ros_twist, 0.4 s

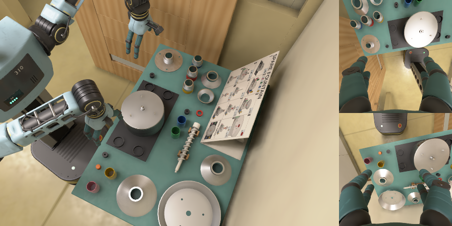R 470 62 314, 0 0 -100, 1 100 0, 98, tips 19 -57 132, 19 58 132, -19 58 132, -19 -58 132. L 379 398 355, 0 0 -100, 0 -100 0, 112, tips 19 66 131, 19 -66 131, -19 -66 131, -19 66 131. Base. Camera 822 -85 1143, -22 34 -91, 82 57 1

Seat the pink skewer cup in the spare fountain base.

right_twist: {linear: {x: 0.024, y: -0.146, z: -0.148}, angular: {x: 0.00, y: 0.00, z: -0.24}}
right_gripper: {position: 0.069}
right_thumb: {thumb_x: 0.000, thumb_y: 0.033, thumb_z: 0.000}
right_index: {index_x: 0.000, index_y: -0.030, index_z: 0.001}
right_middle: {middle_x: 0.000, middle_y: -0.030, middle_z: 0.001}
right_ring: {ring_x: 0.000, ring_y: 0.031, ring_z: 0.001}
left_twist: {linear: {x: 0.000, y: -0.001, z: 0.000}, angular: {x: 0.00, y: 0.00, z: 0.00}}
left_gripper: {position: 0.112}
left_thumb: {thumb_x: 0.000, thumb_y: 0.000, thumb_z: 0.000}
left_index: {index_x: 0.000, index_y: 0.000, index_z: 0.000}
left_middle: {middle_x: 0.000, middle_y: 0.000, middle_z: 0.000}
left_ring: {ring_x: 0.000, ring_y: 0.000, ring_z: 0.000}
cmd_vel: {linear: {x: 0.000, y: 0.000}, angular: {z: 0.000}}
